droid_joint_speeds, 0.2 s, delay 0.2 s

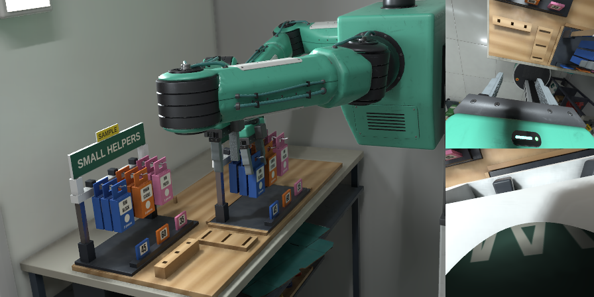R joints 88 17 -104 109 91 -77 92, 434 18 179, -13 1 -99, 0 -100 -1, 72. L joints 97 66 -98 138 90 -86 -107, 388 261 276, 1 0 -100, 0 -100 0, 72. Torso joints 790. Base. Camera -272 1444 724, 47 -83 -29, -88 -47 -8

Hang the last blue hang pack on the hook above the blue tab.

[0.18, 0.03, 0.10, 0.03, 0.21, -0.09, -0.03, 0.34, 0.02, 0.00, 0.01, 0.00, 0.03, -0.02, 0.00, 0.34, -0.010, 0.000, 0.000, 0.00]
